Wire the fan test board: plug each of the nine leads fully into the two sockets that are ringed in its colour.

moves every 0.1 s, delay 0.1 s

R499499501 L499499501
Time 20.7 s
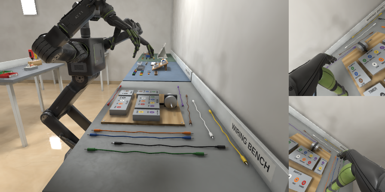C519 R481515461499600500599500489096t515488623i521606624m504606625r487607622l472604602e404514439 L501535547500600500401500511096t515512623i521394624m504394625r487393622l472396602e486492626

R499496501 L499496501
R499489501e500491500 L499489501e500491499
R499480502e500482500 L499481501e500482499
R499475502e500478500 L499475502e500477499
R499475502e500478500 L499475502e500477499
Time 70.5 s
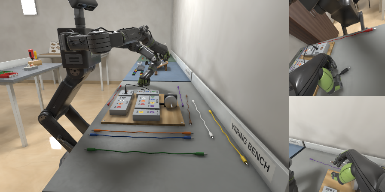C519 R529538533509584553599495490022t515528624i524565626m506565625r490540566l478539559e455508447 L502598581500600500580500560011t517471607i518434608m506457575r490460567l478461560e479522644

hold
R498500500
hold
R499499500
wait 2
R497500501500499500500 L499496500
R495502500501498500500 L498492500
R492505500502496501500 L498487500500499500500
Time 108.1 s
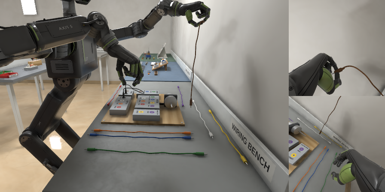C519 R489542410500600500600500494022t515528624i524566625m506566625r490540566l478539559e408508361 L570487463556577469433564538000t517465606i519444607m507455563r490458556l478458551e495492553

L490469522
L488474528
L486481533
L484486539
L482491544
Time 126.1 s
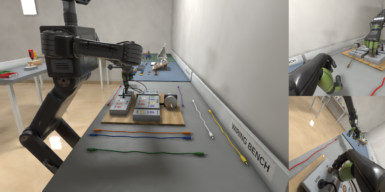C519 R471584544509599510479492598002t515537624i524554625m506555625r490543556l478541551e489521443 L470579614519577439414542527015t517474606i517432607m507456574r490460566l479461559e381528618

R499501498i498492497e499506501
R499503498499500500500e499509499
R500505498e498512500
R500506498e498511500
R500508497499501500500e498510500
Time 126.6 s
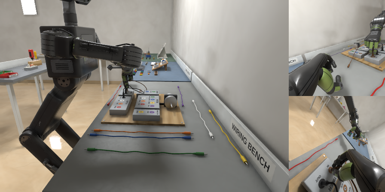C519 R471585543509599510479493598001t516538624i524554625m506555625r490543556l478541551e489524442 L470579614519577439414543527015t517474606i517432607m507456574r490460566l479461559e381528618

R500510497
R500509497
R500508497
R500508497
hold
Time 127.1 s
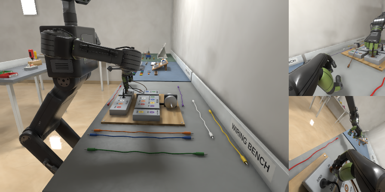C519 R471586543510599510480492598001t516538624i524553625m506555625r490543556l478541551e488526442 L470579614519577439414543527015t517474606i517432607m507456574r490460566l479461559e381528618

hold
Rt501515494i498494497m500492496 Lt500499500i500501500
R500507497t500505498i499501499m500500498r500498504l500499501 Lt500495499i500504499m500500499r500500499l500499499
Rt500494500i501509500m501508500r500496506l501498505 Lt500498500i500501500m499500500r499500500l500499500
Rt500490501i501511501m501510501r500498505l501498508 Lt501495498i501505498m500500498r500500498l500499499
Rt500488501i500510501m501509501r500500503 Lt500500499i500501500m500500501r500500501l500500501
Rt500493501m500506500r500500502 Lt500497499i500504499m500500499r500500498l500500499
Ri499501500m500501500r500500502 Lt500502501i500498501m500500502r500500501l500500501
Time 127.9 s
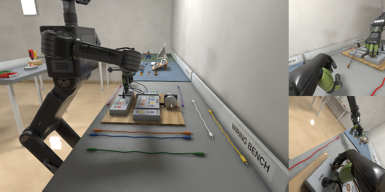C519 R471588543509599508480494598019t515530624i525564625m507565625r490540562l479539558e488527442 L470579614519577439414542527008t518469605i518436606m506456573r490460565l479460559e381528618

Rt499499500r500500502l500500501 Li500498501m500500501
R500498499r500500502
R500497500r500500502
R499497500
R499497500t500501500
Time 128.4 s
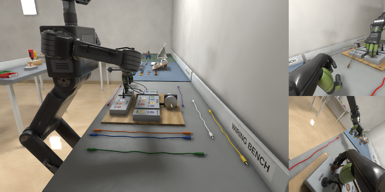C519 R471588543509599509480493598023t515527624i524565625m507566625r490540565l479539560e488527442 L470579614519577439414542527011t518471606i518434607m506456574r490460566l478461560e381528618

R500497500
R500496500e499504502
R499495500e499505501
R499492499e499504501
R500485499e500499501
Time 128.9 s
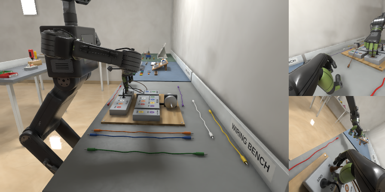C519 R471586543510599509480493598022t515528624i524565625m507566625r490540566l479539560e488528442 L470579614519577439414542527011t518471606i518434607m506456574r490460566l478460560e381528618

R500476499
R500469499
R499464499
R500465499500502502500 L502498498501499501500
R501469499502505504500 L507498496502498501500e500501500
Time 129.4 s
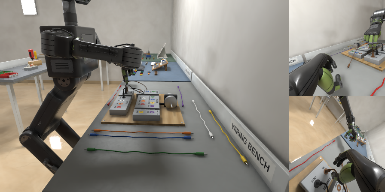C519 R471573543510599509480493598022t515528624i524565625m507566625r490540566l479539560e489522441 L470579614519577439414542527011t518471606i518434607m506456574r490460566l478460560e381528618

R503476497503508505500 L515497493505495503500e500504499
R505483496504512507500 L524496491507491505500
R507487495506515508500 L532495489509488506500
R509490495506515509500 L535496486510487507500
R509491494506515510500 L537495485511487508500
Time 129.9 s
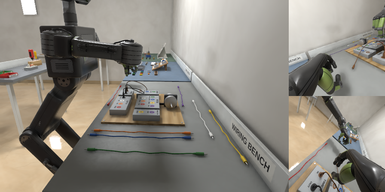C519 R473561542501599514499486599022t515528624i524565625m507566625r490540566l479539560e489520436 L480578611520584449408533520011t518471606i518434607m506456574r490460566l478460560e382526619

R509492494506516509500 L537496484511486508500
R509494495505514508500 L532497484510488506500e532465514
R507496495503510506500e498505497 L524497486507491504500e528474509
R505496496503508505500e499504495 L518496490505492503500e526477506
R504497496503507504500 L515498489505493504500
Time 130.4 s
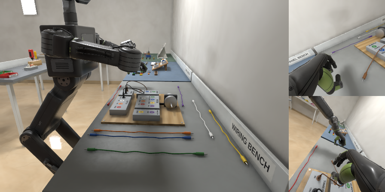C519 R477558541490597524526479594022t515528624i524565625m507566625r490540566l479539560e488524430 L497577605517593469402520505011t518471606i518434607m506456574r490460566l478460560e397508626

R504496496503507504500 L515498487505494504500
R505497496503508504500 L516500485505493503500e522499504
R505497496503509505500 L517500485506492503500
R506497495503509505500 L516501485506491504500
R508497494504511506500 L511506481508489506500
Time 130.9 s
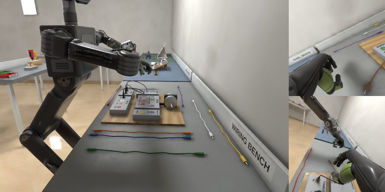C519 R480556539486594531543477587022t515528624i524565625m507566625r490540566l479539560e486527426 L507578598513597481401512493011t518471606i518434607m506456574r490460566l478460560e410504629

R509496494505514508500 L504511477510487507500
R510496493506515509500 L493515477511486507500
R510497492506515509500 L481518481511486507500
R510497492505515509500 L473520487511486507500
R509497493505515509500 L469521491510487507500
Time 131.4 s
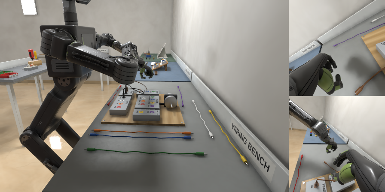C519 R486554536481588544567478571022t515528624i524565625m507566625r490540566l479539560e483535422 L506585588503600500404503472011t518471606i518434607m506456574r490460566l478460560e426511629

R509497494506516509500 L472520494509489506500
R510497493506516509500 L478520496507491505500
R510497493505515509500 L486516498505494504500
R510496493505515509500 L493511499
R509496493506515508500 L497505499501499501500
